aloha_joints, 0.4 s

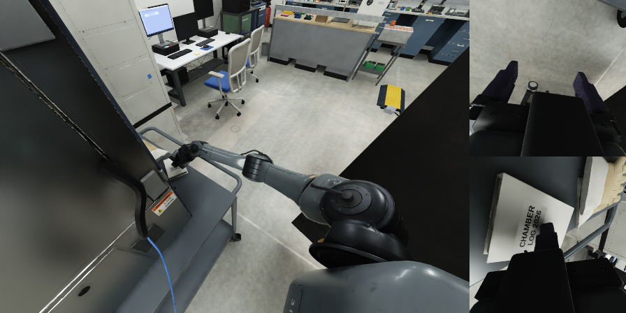R joints 45 28 -34 47 -32 -30 -38, 749 -367 989, 64 2 -76, 76 2 64, 0. L joints -38 0 0 117 -1 -79 0, 205 247 847, 0 0 -100, 0 -100 0, 94. Torso joints 599. Base. Head -62 52. Camera 195 -66 1726, 29 -54 -79, -88 -47 0
[-0.663, -0.002, 0.009, 2.042, -0.017, -1.378, 0.008, 1.00, 0.787, 0.493, -0.587, 0.819, -0.554, -0.519, -0.671, 0.00, 0.599, 0.000, 0.000, 0.000, -1.081, 0.908]

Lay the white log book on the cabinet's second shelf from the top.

[-0.664, -0.003, 0.009, 2.042, -0.017, -1.378, 0.008, 1.00, 0.787, 0.494, -0.587, 0.819, -0.558, -0.521, -0.670, 0.00, 0.599, 0.000, 0.000, 0.000, -1.080, 0.908]
